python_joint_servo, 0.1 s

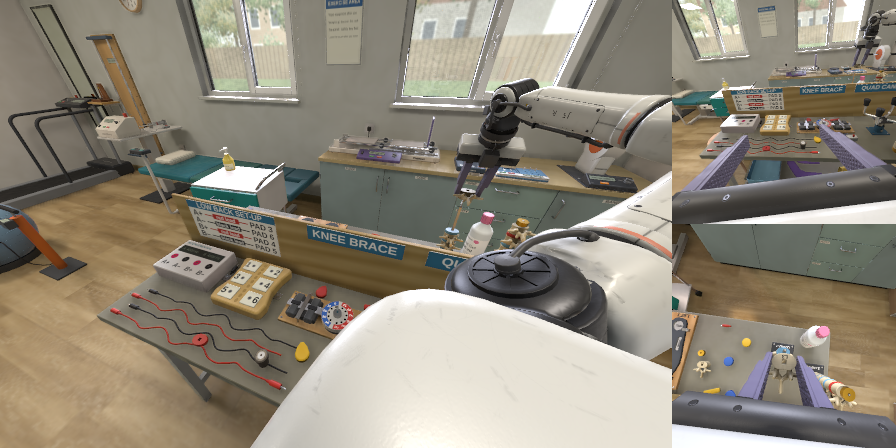R joints 64 133 -67 87 -84 78 37, 106 -779 311, 8 -33 -94, -98 -21 -1, 42. L joints 18 28 0 132 -95 81 -19, 403 69 322, 30 -89 -35, -94 -34 6, 128. Torso joints 389. Base. Head -58 34. Camera 117 -75 597, 44 -70 -56, -85 -53 0
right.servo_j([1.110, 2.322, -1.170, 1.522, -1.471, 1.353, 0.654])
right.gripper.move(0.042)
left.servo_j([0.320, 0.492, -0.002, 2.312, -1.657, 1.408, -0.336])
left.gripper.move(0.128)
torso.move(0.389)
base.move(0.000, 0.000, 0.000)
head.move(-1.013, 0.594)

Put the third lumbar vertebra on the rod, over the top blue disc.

right.servo_j([1.092, 2.293, -1.170, 1.481, -1.481, 1.346, 0.659])
right.gripper.move(0.036)
head.move(-1.011, 0.595)
